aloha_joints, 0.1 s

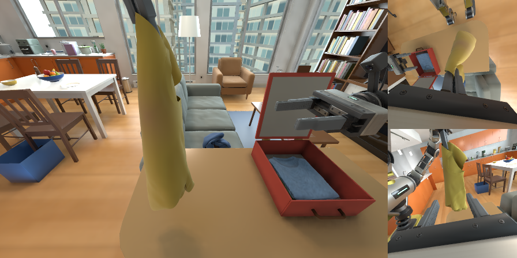R joints 115 81 -114 108 -1 64 -88, 380 -197 408, 0 100 -9, 100 0 0, 65. L joints 128 24 -79 75 129 -109 40, 387 68 543, -1 -26 -97, 44 87 -23, 3. Torso joints 432. Base. Head 0 34. Camera 128 0 543, 83 0 -56, 0 -100 0
[2.240, 0.423, -1.380, 1.306, 2.249, -1.900, 0.702, 0.02, 2.007, 1.407, -1.983, 1.878, -0.024, 1.120, -1.531, 0.59, 0.432, 0.000, 0.000, 0.000, 0.001, 0.599]

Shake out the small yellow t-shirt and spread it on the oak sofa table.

[2.220, 0.415, -1.344, 1.303, 2.223, -1.915, 0.557, 0.00, 2.006, 1.407, -1.984, 1.879, -0.024, 1.120, -1.532, 0.59, 0.432, 0.000, 0.000, 0.000, 0.001, 0.600]
